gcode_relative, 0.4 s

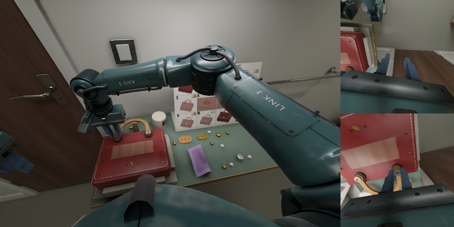R 418 141 119, 0 0 -100, -1 100 0, 18. L 306 350 173, 1 1 -100, 16 99 1, 39. Base. Head -10 43. Camera 111 -15 481, 72 -13 -68, -18 -98 0

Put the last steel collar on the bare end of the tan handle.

T1 G91 G1 X-0.3 Y-0.1 Z-7.7 A0.0 B0.0 C0.0 S0.0
